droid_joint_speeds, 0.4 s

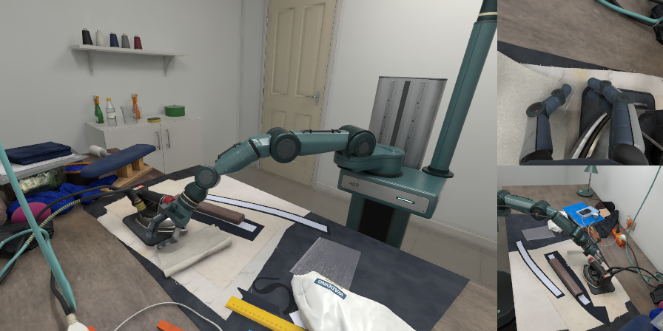R joints 25 9 81 40 28 19 17, 702 -373 31, 63 -25 -73, 11 -91 40, 22, tips 0 -20 123, 10 17 123, -10 17 123. Torso joints 632. Camera 967 199 485, -70 -62 -36, -67 74 3

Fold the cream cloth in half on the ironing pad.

[-0.32, 0.34, -0.78, 1.04, -0.13, 0.10, 0.44, 0.81, 0.000, 0.006, -0.003, 0.000, 0.000, 0.000, 0.000, 0.000, 0.000, 0.000]
